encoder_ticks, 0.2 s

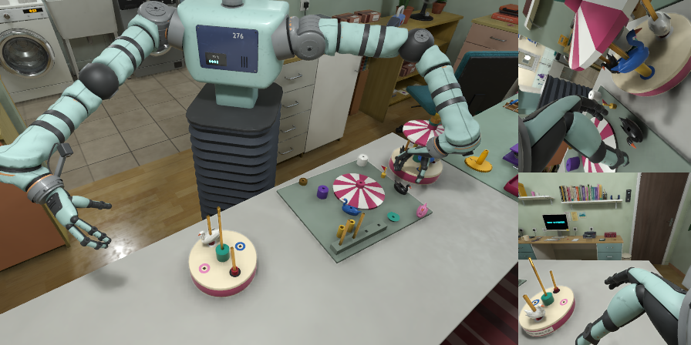R joints 74 24 -33 16 130 -84 0, 644 -119 201, -35 62 -70, 88 47 -2, 81, tips 13 -10 103, 18 89 104, 3 90 105. L joints -15 94 -21 73 157 -102 -151, 190 606 86, 25 -15 -96, 80 59 12, 64, tips 13 -1 104, 20 -77 106, 6 -77 106. Torso joints 321. Base. Camera 1002 263 711, -75 -12 -65, -18 98 2
2894,2315,1672,2227,3527,1096,2053,81,13,-10,103,18,89,104,3,90,105,1880,3118,1808,2882,3830,887,330,64,13,-1,104,20,-77,106,6,-77,106,321,0,0,2048

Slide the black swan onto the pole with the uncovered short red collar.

2895,2314,1671,2222,3530,1096,2049,81,13,-10,103,18,89,104,3,90,105,1885,3106,1812,2880,3811,887,338,64,13,-1,104,20,-78,106,6,-78,106,322,0,0,2048
